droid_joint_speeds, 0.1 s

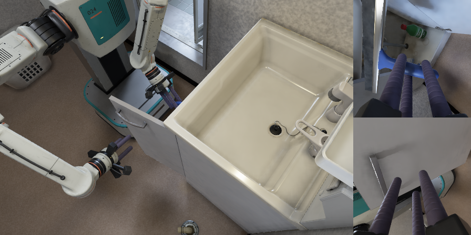R joints 139 55 3 99 23 -82 123, 485 -316 667, -21 80 -56, 76 -23 -61, 42. L joints 129 -15 40 128 26 70 83, 495 -44 595, 73 -7 -68, -60 -53 -60, 37. Torso joints 458. Camera 907 -392 1507, -36 29 -89, 75 65 -9

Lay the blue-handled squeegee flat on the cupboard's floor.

[0.02, 0.00, 0.00, 0.00, 0.00, -0.01, 0.02, 0.64, 0.03, 0.01, 0.01, 0.01, 0.02, -0.01, -0.01, 0.76, -0.087]
